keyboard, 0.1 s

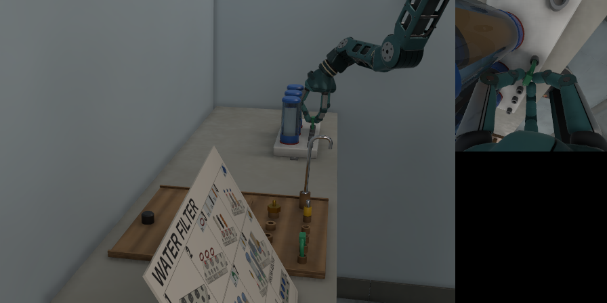R 289 481 1816, -10 99 -2, 96 9 -28, 14, tips 0 -21 152, 9 5 146, -12 7 148. Base. Camera 554, 0 31 95, 100 -1 0

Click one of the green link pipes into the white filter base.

> r3 x1
